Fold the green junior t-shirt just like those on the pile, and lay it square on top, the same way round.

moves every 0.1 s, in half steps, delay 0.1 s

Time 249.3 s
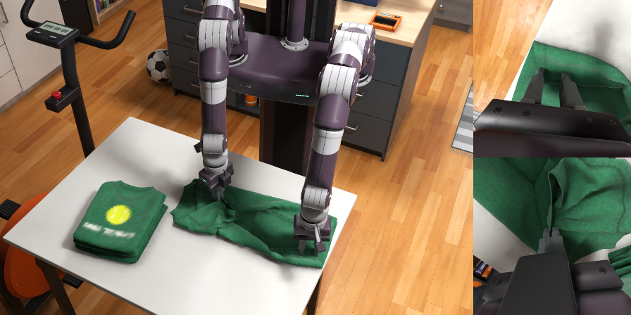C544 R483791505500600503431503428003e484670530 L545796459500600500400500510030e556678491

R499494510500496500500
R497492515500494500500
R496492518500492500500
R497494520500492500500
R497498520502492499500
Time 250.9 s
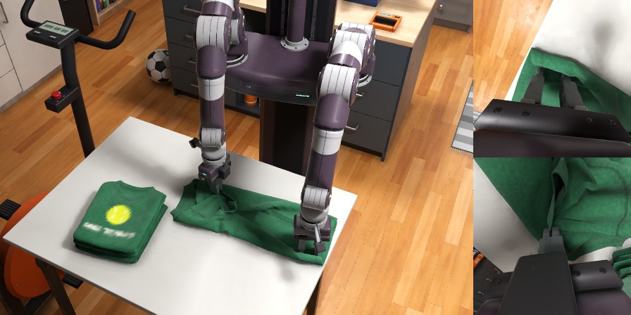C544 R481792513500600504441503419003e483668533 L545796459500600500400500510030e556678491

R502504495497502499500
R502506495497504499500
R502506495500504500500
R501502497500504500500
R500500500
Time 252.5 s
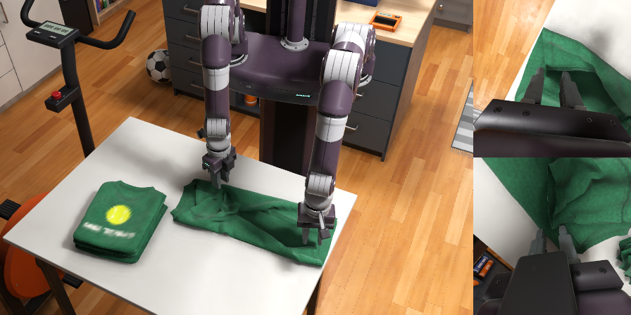C544 R485785516500600501432501427026e486663536 L547788463500600500400500509030e558670493

R528460496498518501500 L503468501500498500500
R529466495500522500500 L502468499500498500500
R533470493500522500500 L503470496500498500500
R535474490500520500500 L502474495500498500500
R531480490502516499500 L500478496500498500500
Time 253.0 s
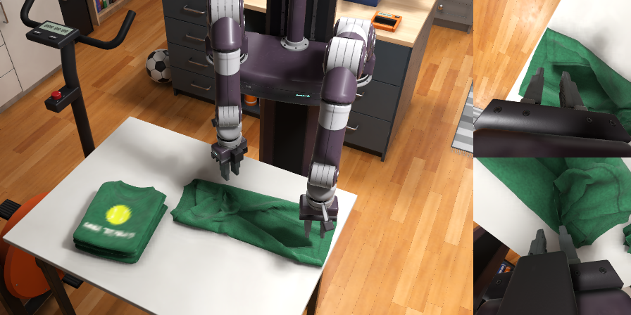C544 R493776514500600499420499440026e491655540 L548780463500600500400500507030e559663496

R521488493502512499500 L501484497
R510494497
hold
R501498502
hold
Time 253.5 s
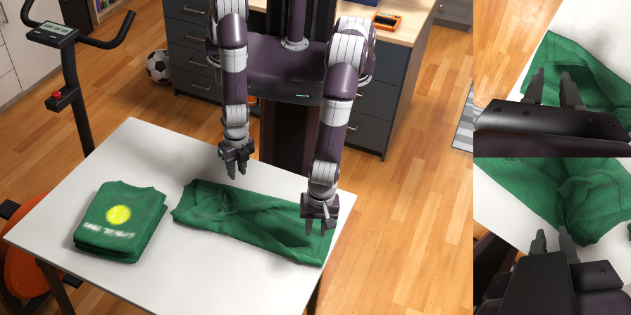C544 R497774512500600500416500446026e494653540 L548778462500600500400500507030e560661496

hold
hold
L498498501
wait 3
R511498499500506500512 L500498500500500500508
R523496496498512501500 L499498498
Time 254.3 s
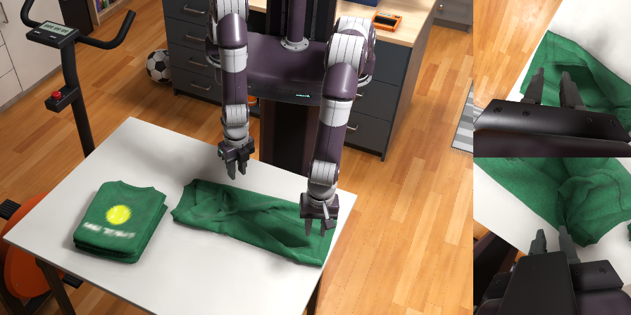C544 R497774513500600500416500446026e494653541 L548778462500600500400500507030e559661496

R537496493498518501500 L500498496
R551494488500522500500 L501500493
R562494484499528498500 L501500490
R569496480499532498500 L500500488500502500500
R574496477500534500500 L500500488
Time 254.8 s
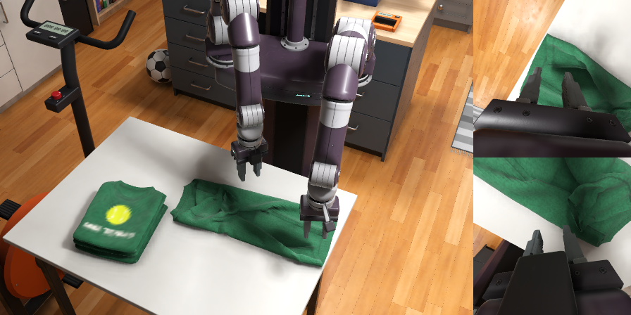C544 R508773510500600500407500462038e501653540 L548778460500600500400500507038e560662496

R578498475500534500500 L501502490
R578498472499534498500 L503502489
R579500470499534498500 L503502489500502500500
R580504467499534498500 L502504487
R584508462499534498500 L502506487
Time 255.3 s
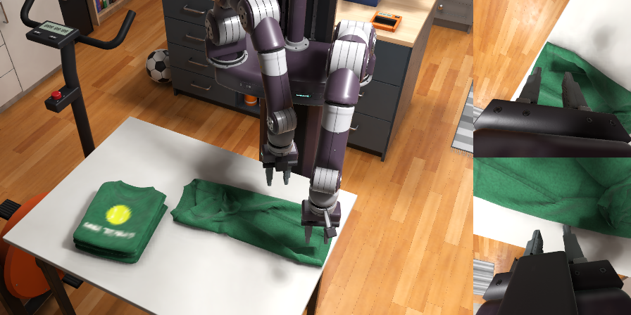C544 R529773503499600500400499493038e513658538 L549779456500600500400500508038e560665494

R585514460499534498500 L500510488500502500500
R582518459499532498500 L501512490
R577524462497530499500 L502514492
R567530465497528499500 L502516495
R556538469499522498500 L501518497
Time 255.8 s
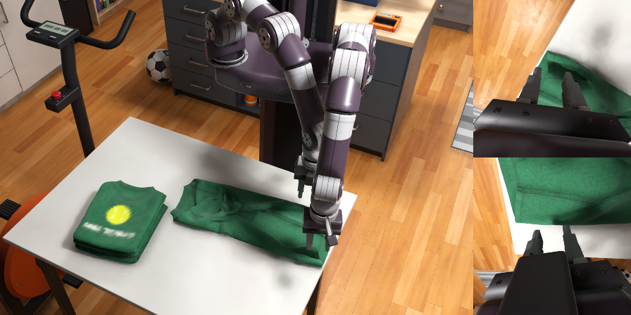C544 R551777492499600500403499523038e526670533 L549782453500600501400500509038e561669492

R544544476498516497500 L500520500
R531540483498510497500 L499518503
R521530488499508498500 L499512503
R509516495 L499504503
hold
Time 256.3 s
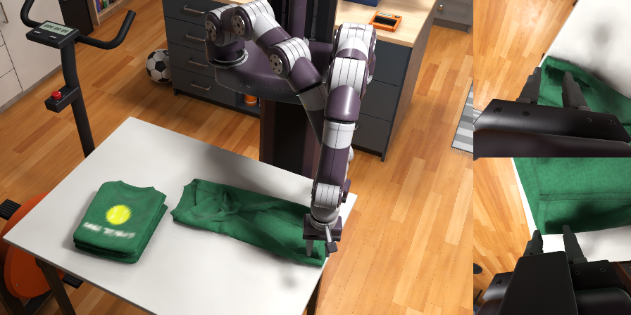C544 R563787486500600501407499537038e532685530 L550787452500600500400500509038e561673491

L499498503
hold
hold
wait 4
L499500503
R503502501 L499504503
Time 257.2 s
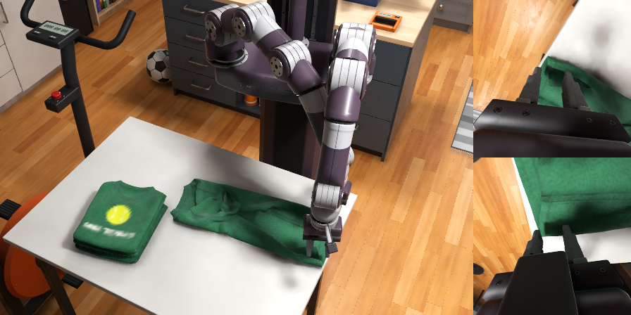C544 R563788486500600500407500537038e532686530 L550788452500600500400500509038e561674491

R506506499 L499506503499502498500
R506506499 L499508503
R506506499497500499500 L499508503
R507506501 L499506503
R507506501 L498506501
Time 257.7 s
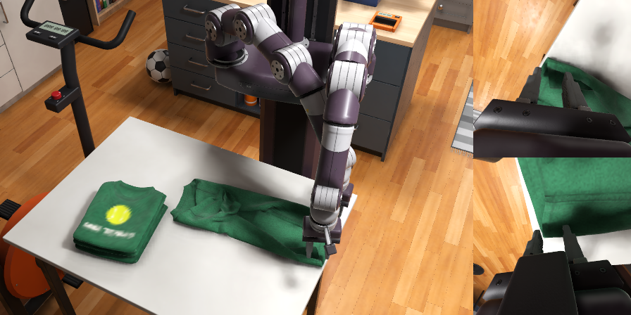C544 R564789485500600500407500537038e533689529 L550790452500600500401500510038e560675490

R506506499 L500506500
R503508501 L501508502
R501508502 L499508503
R499510503 L499508503
R499510503 L499506503
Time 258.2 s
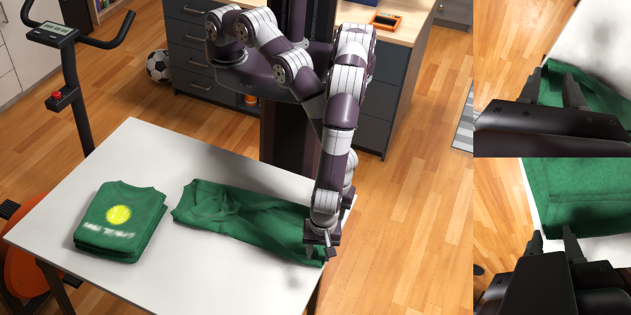C544 R566792485500600499407500537038e533692529 L550792452500600500401500510038e560678490

R499510503 L499508503
R501508502 L499508503
R500506500 L499506503
R498502501
hold
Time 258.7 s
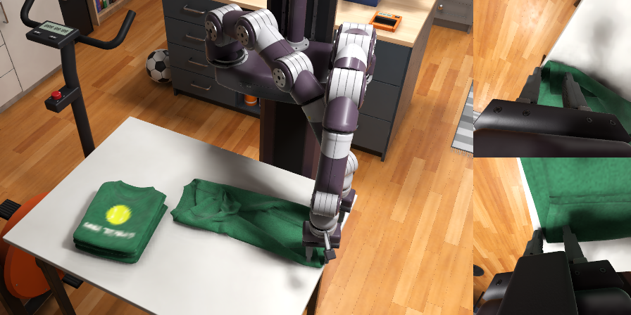C544 R566795485500600499407500537038e534695529 L550795452500600500401500510038e560680490

hold
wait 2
R499500503 L501500502
R499504503 L499502503
R499504503 L499502503
hold
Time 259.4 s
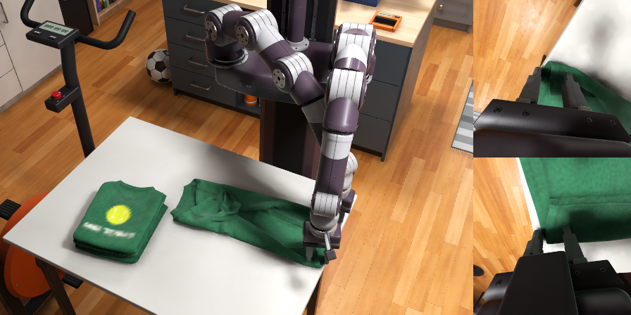C544 R566795485500600499407501537038e534695529 L550795452500600500401500510038e560680489

R499502503 L498500501
L498502501
hold
R497502502
hold
R499502503 L499502503
R499504503
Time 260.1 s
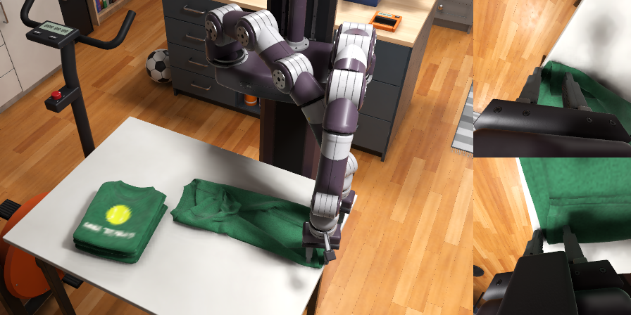C544 R566796485500600499407500537037e534696529 L550796452500600500401500510038e560681489

hold
hold
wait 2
R499502503500498500462 L499502503500500500462
hold
R498502501
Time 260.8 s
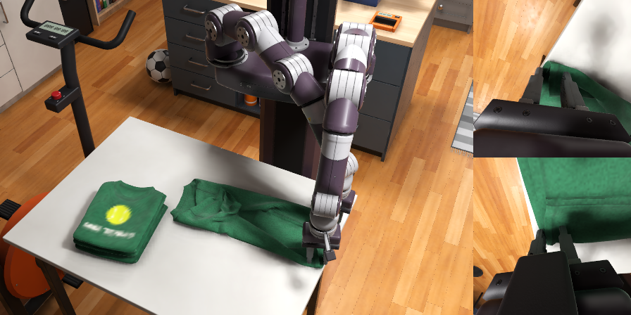C544 R566796485499600499407500537011e534696529 L550796452500600500401500510017e560681489

hold
L501502502
hold
R499502503
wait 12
R501496502499502498500 L504492503
R504486500496502497500 L507482501
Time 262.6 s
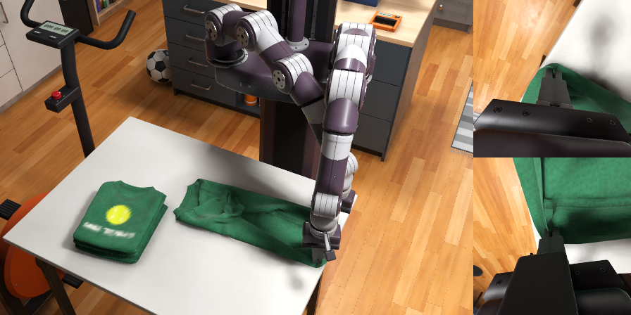C544 R566796485500600499407500536004e534696529 L550796452500600500401500510003e561681489

R511476499494500497500 L510474497
R514468497493500495500 L511468496
R516468496492500493500 L514466497
R518470495490500494500 L516468496
R516474496493500495500 L515474494501500497500
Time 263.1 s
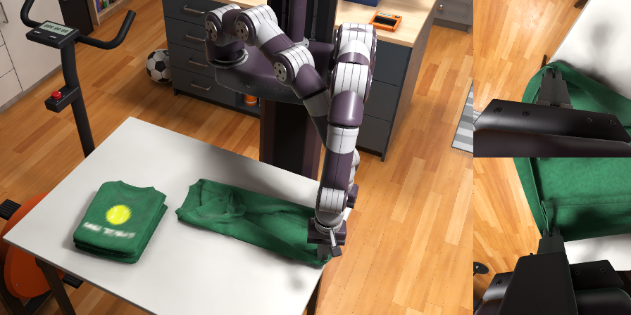C544 R569790484504600494407506537004e534689530 L553789451500600500401500510002e563675490

R513478495494500497500 L514480497
L508488498
hold
R499498503
hold
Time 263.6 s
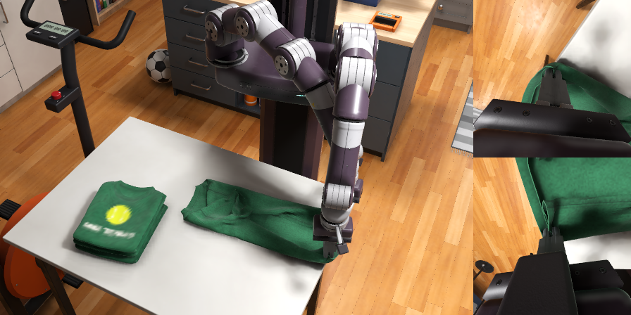C544 R572786482506599489407510537004e535686532 L556785450501600500401501510002e565672490

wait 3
R499492503 L498490501
R497482504 L497482504
R496472505 L494474506
R492466507 L492468507498502501500
R489462509 L488462507
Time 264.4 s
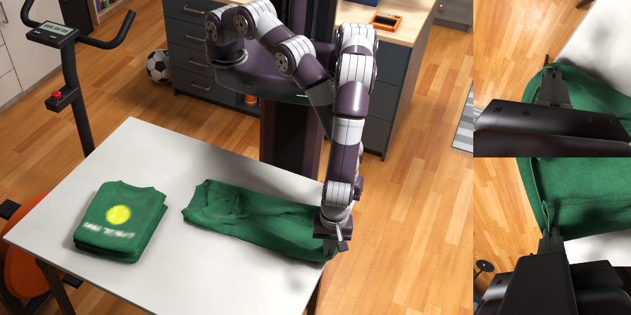C544 R572783483506599489407510537004e534683532 L555783450501600500401501510002e564670491

R485456510 L484456509500502500500
R477450513 L479452512500504500500
R469448515 L472448516501506502500
R461450520 L462450519501506502500
R455450523 L457450522501506502500
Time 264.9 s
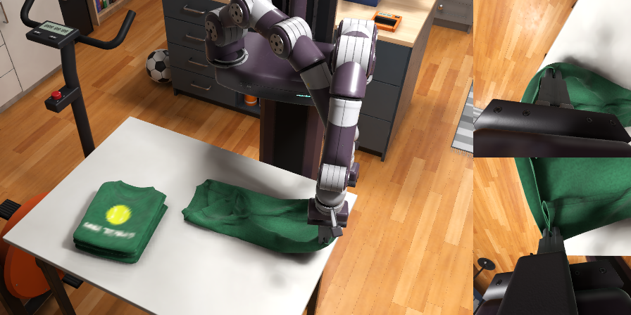C544 R567771485507599489407510537004e531671535 L551771452500600499401500514002e562660495

R450452525 L452452524501508502500
R445454528504500503500 L446454526500508500500
R441460530 L442460528502508499500
R439466530 L439466527502508499500
R437476530 L438476528501510502500
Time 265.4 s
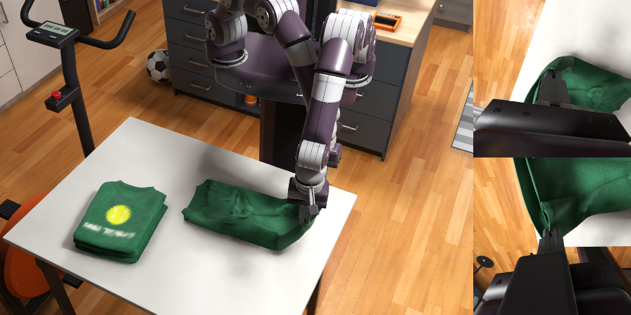C544 R554759491506599490407510537004e522656540 L538759458500600499402500520002e556652503

R437484530502502503500 L438484528501510502500
R435488531 L436488529500510500500
R433490532501500502500 L434488530500512500500
R432492533 L432492531500512500500
R432494533 L432494531501512502500
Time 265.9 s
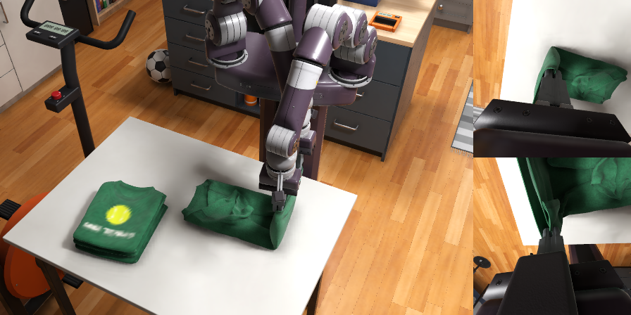C544 R537755498505599490408508537004e512647545 L521755465500600500404500529002e547650508

R433498532 L436498529499512503500
R435504531502500503500 L436504529499512503500
R437512530 L438512528500512500500
R437522530 L439520530500512500500
R437528530502500503500 L439528530501512502500
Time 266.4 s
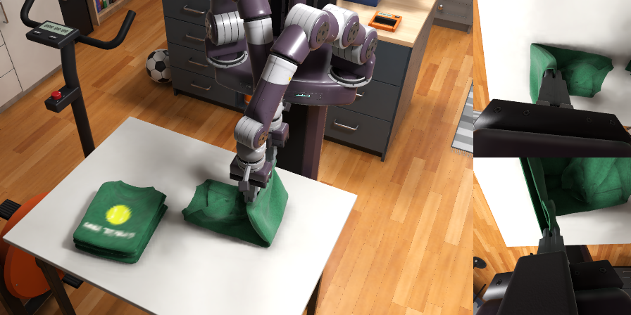C544 R519756506504599491407508537004e504642549 L503756473500600500408500540002e537653512

R441532530 L439530527499512503500
R443534529502500503500 L443532525498512501500
R445534528502500503500 L446534526498510501500
R447536527504500503500 L447536525501510502500
R449540524506500503500 L450540521501510502500
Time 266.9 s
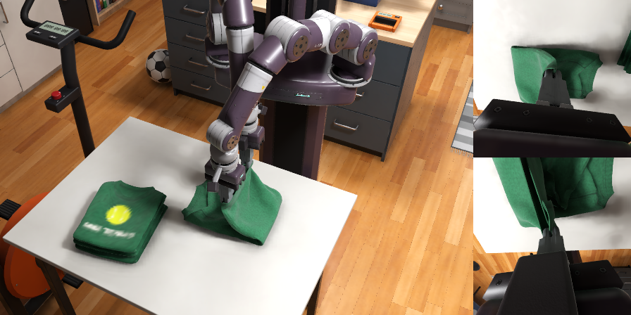C544 R503765513503600492407505537004e497645548 L487764480500600500413500549002e527663515

R454542523 L453540519499510503500
R459540521504500503500 L460538518498510501500
R463536520505500502500 L466536517498508501500
R469534517505500502500 L470534516
R474530515504500503500 L475528512499504503500
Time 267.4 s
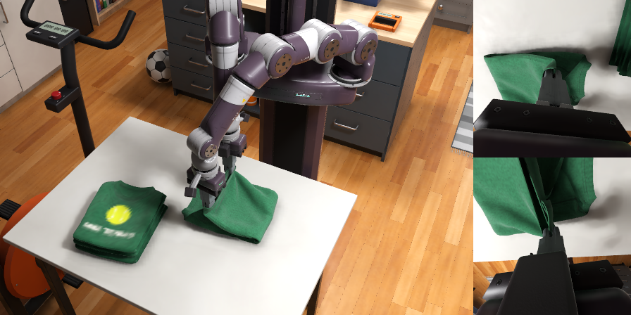C544 R491775518501600497407502537004e490652542 L475775485500600500417500556002e519676518

R479524512 L478524510
R487518510503500501500e490520499 L484518509e495520503
R490514508 L492512507500502500500e494516501
L497504504e497510499
Le500504500
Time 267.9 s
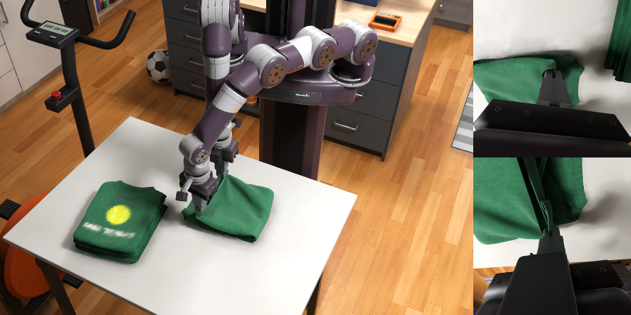C544 R485782521501600500407501537004e486658540 L469781487500600500418500558002e516683519

hold
hold
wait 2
R504498503 L503498501
R505498502
hold
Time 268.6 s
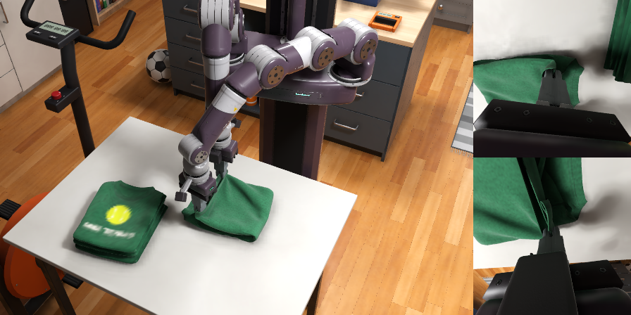C544 R485782521501600500407501538004e486658540 L469782487500600500419500558002e516683519

L503498501
hold
R501500502
R495504503 L497504502
R488510507 L491512505499502503500
R482516508501500502500 L486520508
R480520509 L482522508499500503500
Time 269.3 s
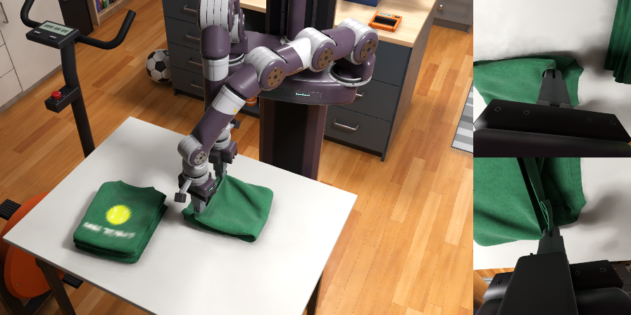C544 R484783521501600500407501538004e485659540 L469783487500600500419500558002e515685519

R482524508 L482526508497500504500
R484524509 L483526507497500506500
R487520510 L488522507497500506500
R490516508 L492516507498500505500
R496510505 L497508504
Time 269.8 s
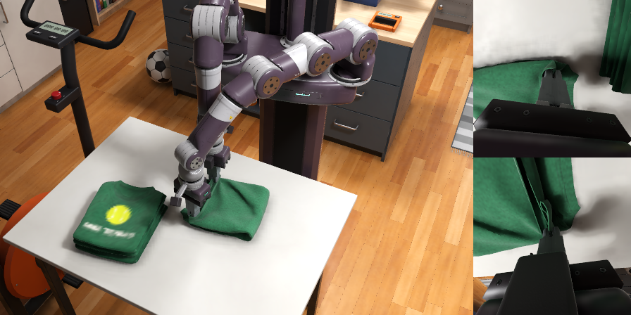C544 R479790523500600500407500537004e481664537 L464790489496600498419498558002e514692520

L501502502
hold
hold
R503498501500498500511 L501498502498502501512
hold
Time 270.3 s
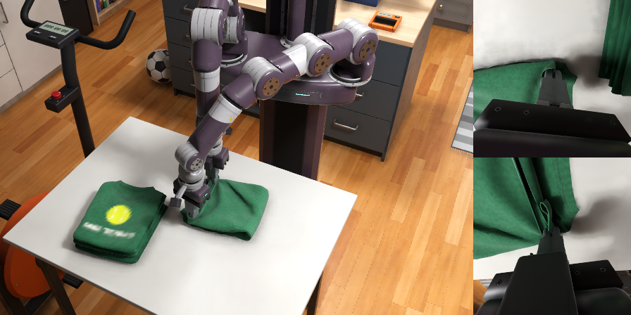C544 R478791523500600500407500537004e480666537 L463791489495600498419497558002e514693521

R499498503 L499500503
R497498502 L497498504
R493498504 L494498506499500503500
R490498506 L488498507498500505500
R484498509 L484498509498500508500
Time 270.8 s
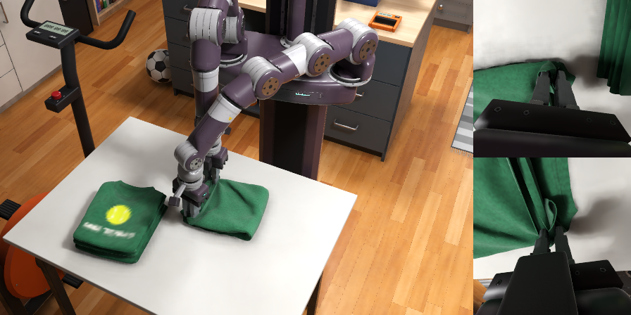C544 R477791523500600500407500537015e479666537 L462791490494600497419497559014e513693521

R483498510 L483498510496500509500
R481498511 L480498509496500509500
R481498511 L480496509496500509500
R481498511 L481496511497500511500
R483498510 L483496510497500511500
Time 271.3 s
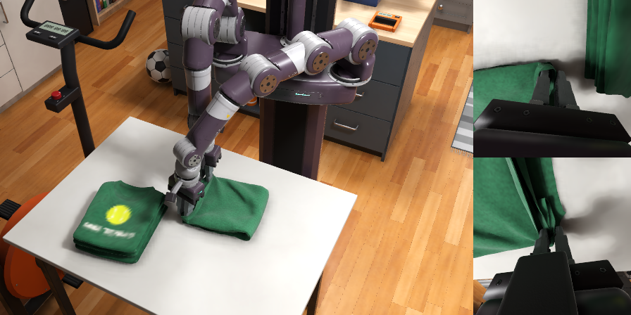C544 R472791526500600500407500536015e475666538 L456791492487599494420493559015e512692523

R490498506 L490498506
hold
hold
hold
hold
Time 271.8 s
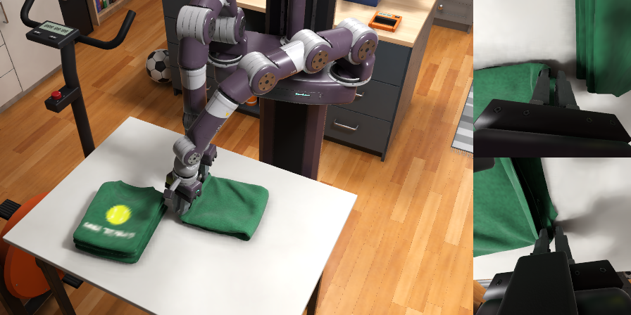C544 R469791527500600500407500537015e473665539 L454791493482598493420490559014e512692524

R497496504 L497494504497500504500
R491494505 L494492506
R488488507498502501500 L492486507497498506500
R486482508 L490480508497498506500
R490474508 L494474506
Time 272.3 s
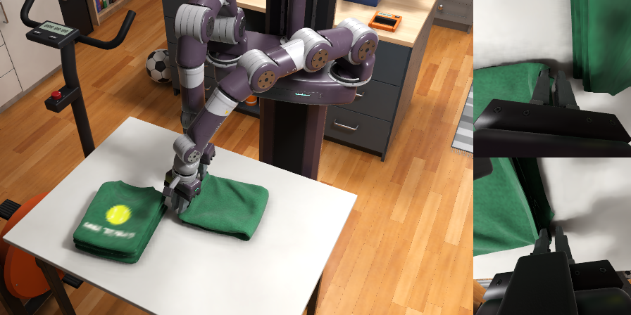C544 R467790527500600500407500537015e471664540 L452790494480598491420488559015e511690525

R496470505 L497472504
R499468503 L498470501
R500468500 L501470502501500497500
R503468501 L504468500503500496500
R507470501 L507468501503500494500
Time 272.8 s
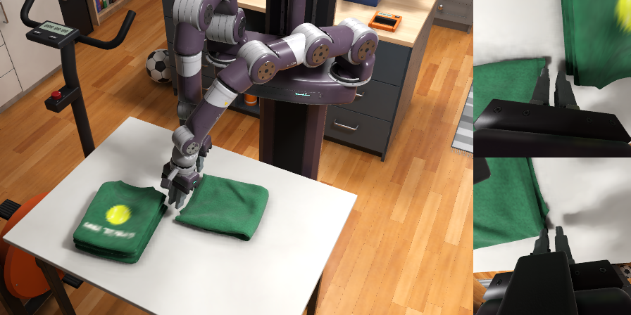C544 R465783528500600499407500537015e471658544 L451783494479597491420488559014e511684526

R511472499 L511472499503498494500
R512474498 L512472498503498494500
R511478496 L512478498503498494500
R510484497 L511484499
L506492499501500497500
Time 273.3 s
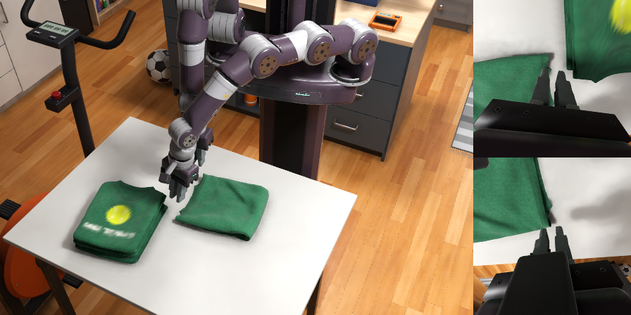C544 R467776527499600499407500537015e474652546 L453776494484599493419491557014e512680525

L504496500
hold
hold
R518496495500500500495 L516496496502498499495
R534494488 L535494490503494496500
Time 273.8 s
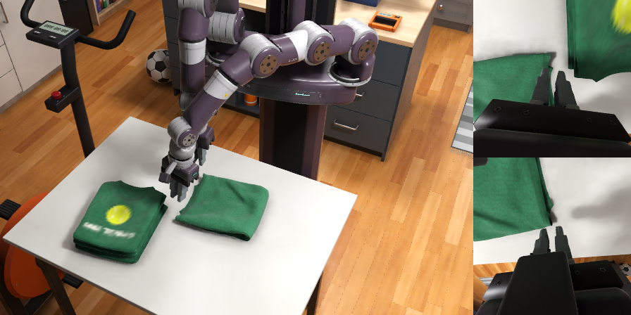C544 R468775527500600500407500537015e474651547 L454775494485599494419492557014e512680525

R553492480 L556492481503492494500
R566492475 L571494475504490491500
R576494472 L578494472506490490500
R579498470501498497500 L583496472506488490500
R583502468 L586500470504488491500
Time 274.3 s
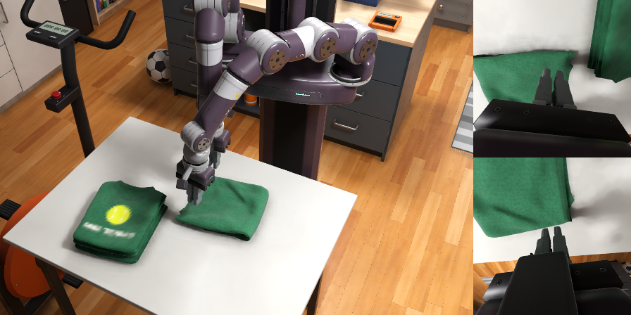C544 R482774522499600500407499537009e484650544 L468774488492600496414495551009e517673520

R585504469 L586504470503488494500
R586510470500500500500 L588510474503488494500
R583516472 L582516475503488494500
R571524475 L571524479502490495500
R557532480 L557532482500492496500
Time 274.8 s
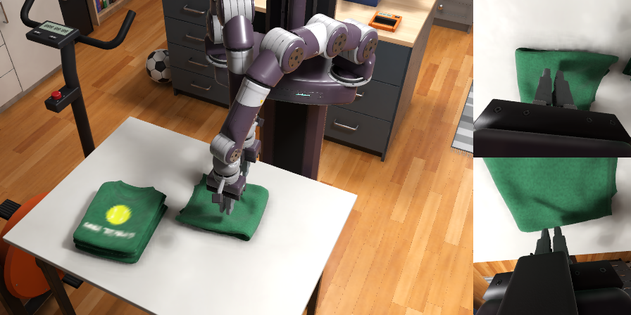C544 R504776514499600501407499537009e499654539 L490776480498600500409498541009e526668513

R539538488 L539536488
R523534492 L523534492501498497500
R511520496 L512520498500498500500
R504506500
hold
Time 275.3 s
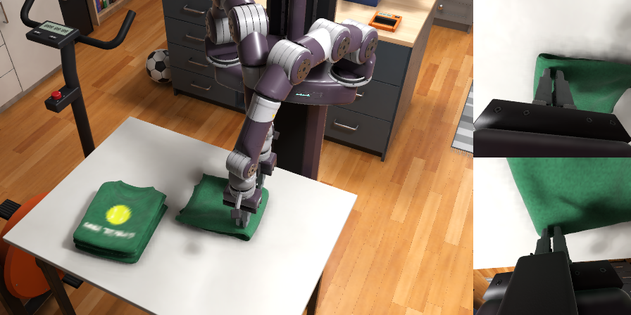C544 R513784510500600501407499537009e506663535 L500785477500600501407500537009e529673508

hold
hold
hold
L498500501
R498498501
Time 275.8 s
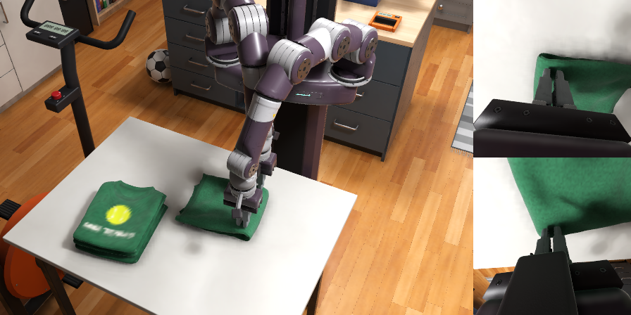C544 R513785510500600501407500537009e506663535 L500785477499600500407499537009e529673508

hold
hold
hold
R503502501 L501500502
R504506500 L503502501
R506508499 L504506500499500498500
